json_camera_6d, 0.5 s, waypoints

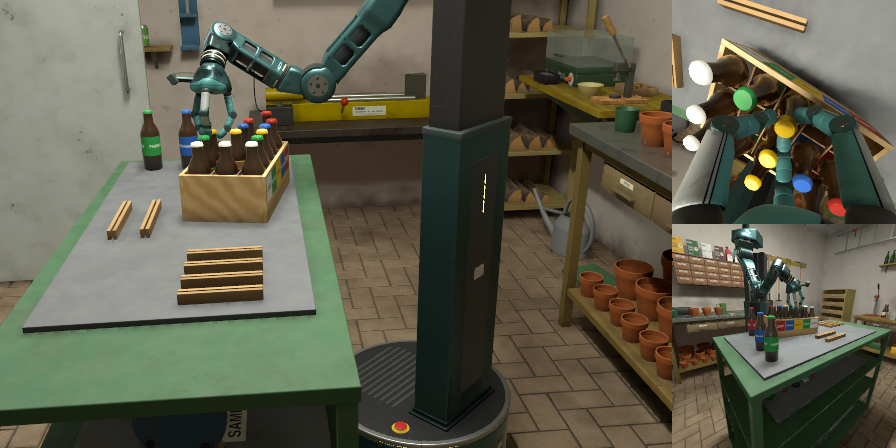R -300 -220 1641, -2 100 9, 11 -9 99, 25, tips 0 -19 152, 19 11 152, -19 11 152. Base. Camera 1422, -1 -93 -36
{"arm": {"position": [-0.300, -0.220, 1.641], "rotation": [-0.993, -0.033, 0.111, 0.113, -0.091, 0.989], "gripper": 0.025, "thumb": [0.000, -0.019, 0.152], "index": [0.019, 0.011, 0.152], "middle": [-0.019, 0.011, 0.152]}, "base": [0.000, 0.000, 0.000]}

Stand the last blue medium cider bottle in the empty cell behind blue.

{"arm": {"position": [-0.300, -0.224, 1.640], "rotation": [-0.993, -0.032, 0.111, 0.114, -0.092, 0.989], "gripper": 0.038, "thumb": [0.000, -0.028, 0.152], "index": [0.023, 0.013, 0.152], "middle": [-0.024, 0.014, 0.152]}, "base": [0.000, 0.000, 0.001]}
